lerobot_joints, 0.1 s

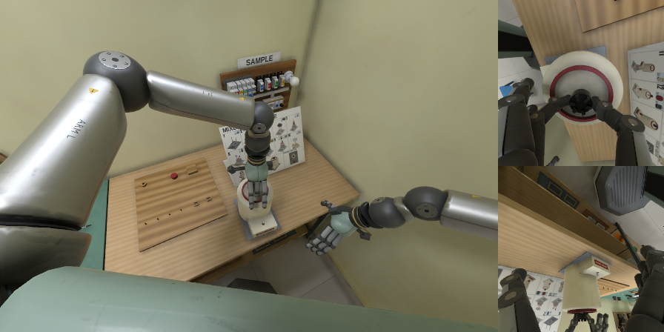R joints 91 73 -123 129 -37 -7 -27, 386 -213 949, 14 45 -88, -95 31 1, 126, tips 0 -91 135, 23 90 136, 0 90 136, -23 90 137. L joints 101 11 -115 96 -67 13 6, 483 24 1002, -8 -1 -100, 98 21 -8, 24, tips 0 22 143, 23 -78 145, 0 -20 145, -23 -78 145. Torso joints 849. Base. Head 7 51. Camera 129 6 1570, 62 7 -78, 11 -99 0
{"right_j1.pos": 90.7, "right_j2.pos": 73.1, "right_j3.pos": -122.8, "right_j4.pos": 128.6, "right_j5.pos": -37.4, "right_j6.pos": -7.4, "right_j7.pos": -26.8, "right_grip.pos": 100, "right_thumb_x.pos": 0.0, "right_thumb_y.pos": -91.1, "right_thumb_z.pos": 134.8, "right_index_x.pos": 23.0, "right_index_y.pos": 90.0, "right_index_z.pos": 136.4, "right_middle_x.pos": 0.0, "right_middle_y.pos": 89.8, "right_middle_z.pos": 136.1, "right_ring_x.pos": -23.0, "right_ring_y.pos": 89.7, "right_ring_z.pos": 136.7, "left_j1.pos": 101.1, "left_j2.pos": 11.5, "left_j3.pos": -114.7, "left_j4.pos": 95.8, "left_j5.pos": -66.6, "left_j6.pos": 13.2, "left_j7.pos": 5.6, "left_grip.pos": 19, "left_thumb_x.pos": 0.0, "left_thumb_y.pos": 21.7, "left_thumb_z.pos": 143.3, "left_index_x.pos": 23.0, "left_index_y.pos": -77.8, "left_index_z.pos": 145.3, "left_middle_x.pos": 0.0, "left_middle_y.pos": -19.7, "left_middle_z.pos": 145.4, "left_ring_x.pos": -23.0, "left_ring_y.pos": -77.7, "left_ring_z.pos": 145.3, "t1.pos": 849.0, "forward.pos": 0.0, "left.pos": 0.0, "turn_left.pos": 0.0, "pan.pos": 6.6, "tilt.pos": 51.0}

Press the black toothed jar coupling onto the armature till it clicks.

{"right_j1.pos": 90.8, "right_j2.pos": 72.9, "right_j3.pos": -122.8, "right_j4.pos": 128.4, "right_j5.pos": -37.5, "right_j6.pos": -7.2, "right_j7.pos": -26.7, "right_grip.pos": 100, "right_thumb_x.pos": 0.0, "right_thumb_y.pos": -91.0, "right_thumb_z.pos": 134.9, "right_index_x.pos": 23.0, "right_index_y.pos": 90.0, "right_index_z.pos": 136.3, "right_middle_x.pos": 0.0, "right_middle_y.pos": 89.7, "right_middle_z.pos": 135.8, "right_ring_x.pos": -23.0, "right_ring_y.pos": 90.4, "right_ring_z.pos": 136.2, "left_j1.pos": 100.0, "left_j2.pos": 11.2, "left_j3.pos": -115.3, "left_j4.pos": 95.1, "left_j5.pos": -66.0, "left_j6.pos": 12.5, "left_j7.pos": 5.1, "left_grip.pos": 7, "left_thumb_x.pos": 0.0, "left_thumb_y.pos": -13.4, "left_thumb_z.pos": 124.3, "left_index_x.pos": 23.0, "left_index_y.pos": -78.6, "left_index_z.pos": 144.5, "left_middle_x.pos": 0.0, "left_middle_y.pos": 32.4, "left_middle_z.pos": 104.7, "left_ring_x.pos": -23.0, "left_ring_y.pos": -77.4, "left_ring_z.pos": 145.4, "t1.pos": 848.6, "forward.pos": 0.0, "left.pos": 0.0, "turn_left.pos": 0.0, "pan.pos": 6.6, "tilt.pos": 51.0}
